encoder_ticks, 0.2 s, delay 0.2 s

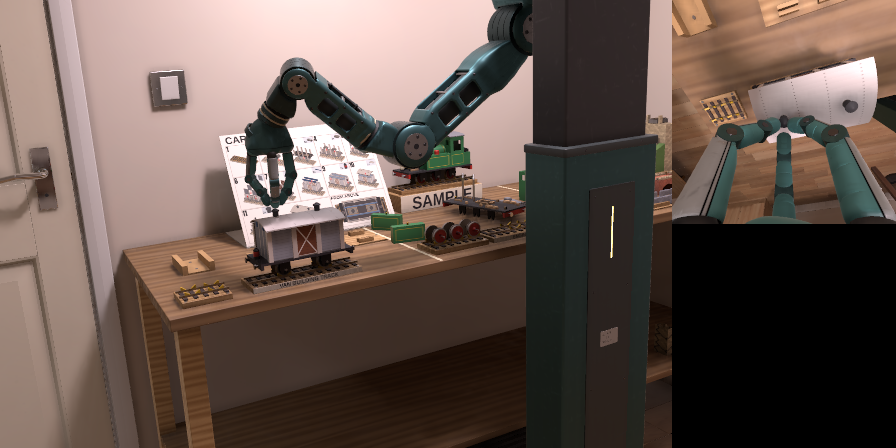R joints -84 46 85 -25 -98 -151, 181 537 174, 0 0 -100, -72 -70 0, 11, tips 0 -14 152, 12 7 153, -11 6 153. Torso joints 633. Base. Camera -1076 989 436, 88 -41 -24, -44 -90 -7
1091,2575,3017,1768,933,331,11,0,-14,152,12,7,153,-11,6,153,633,0,0,2048

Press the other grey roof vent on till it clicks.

1090,2575,3015,1768,935,331,0,0,-7,153,5,3,153,-4,2,153,633,0,0,2048
